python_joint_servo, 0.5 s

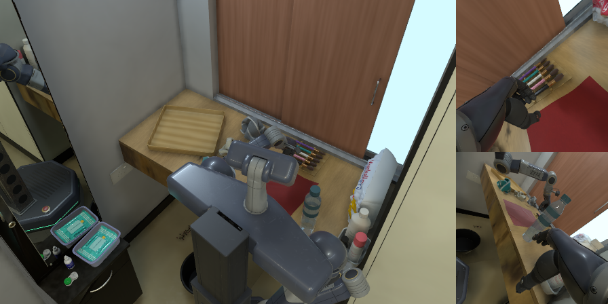R joints 25 -24 19 141 68 -108 -68, 248 -151 903, 18 25 -95, 54 78 31, 96, tips 15 -12 123, 21 106 124, 4 106 125, -13 107 122, -28 104 102. L joints 48 52 -63 89 31 -78 27, 582 263 890, 0 0 -100, -100 -8 0, 25, tips 15 -27 124, 21 -67 125, 4 -67 125, -12 -68 122, -27 -70 109. Torso joints 553. Base. Camera -515 -427 2235, 50 49 -72, 69 -73 -1
right.servo_j([0.433, -0.415, 0.325, 2.458, 1.181, -1.882, -1.188])
right.gripper.move(0.096)
right.move_thumb(0.015, -0.012, 0.123)
right.move_index(0.021, 0.106, 0.124)
right.move_middle(0.004, 0.106, 0.125)
right.move_ring(-0.013, 0.107, 0.122)
right.move_little(-0.028, 0.104, 0.102)
left.servo_j([0.838, 0.901, -1.095, 1.558, 0.543, -1.357, 0.471])
left.gripper.move(0.025)
left.move_thumb(0.015, -0.027, 0.124)
left.move_index(0.021, -0.067, 0.125)
left.move_middle(0.004, -0.067, 0.125)
left.move_ring(-0.012, -0.068, 0.122)
left.move_little(-0.027, -0.070, 0.109)
torso.move(0.553)
base.move(0.000, 0.000, 0.000)

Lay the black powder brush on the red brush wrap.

right.servo_j([0.434, -0.415, 0.325, 2.459, 1.182, -1.883, -1.187])
left.servo_j([0.703, 0.970, -1.072, 1.331, 0.548, -1.244, 0.489])
left.gripper.move(0.027)
left.move_thumb(0.015, -0.026, 0.124)
left.move_index(0.021, -0.068, 0.125)
